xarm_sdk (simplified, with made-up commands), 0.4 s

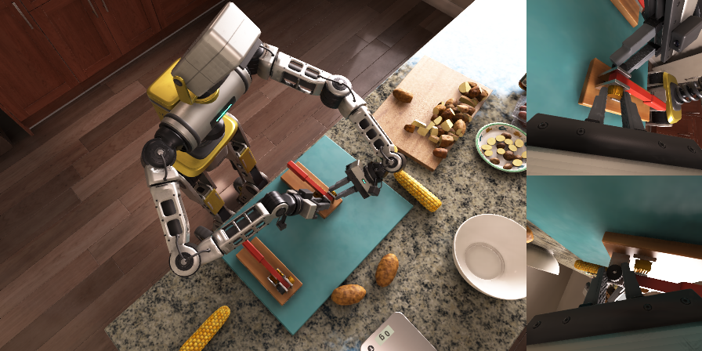R 479 -2 74, 45 63 -64, -88 19 -44, 25. L 494 58 72, -53 -61 -60, -82 17 55, 23. Base. Camera 615 -450 1191, -28 34 -90, 82 57 -4
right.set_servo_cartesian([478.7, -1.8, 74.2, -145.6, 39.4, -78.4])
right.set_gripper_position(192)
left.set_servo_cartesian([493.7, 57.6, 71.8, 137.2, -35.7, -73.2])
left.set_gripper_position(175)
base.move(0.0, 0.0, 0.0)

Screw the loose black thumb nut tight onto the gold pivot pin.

right.set_servo_cartesian([479.2, -2.1, 74.3, -148.9, 40.5, -80.4])
right.set_gripper_position(0)
left.set_servo_cartesian([493.6, 57.0, 71.5, 140.5, -36.9, -74.9])
left.set_gripper_position(2)
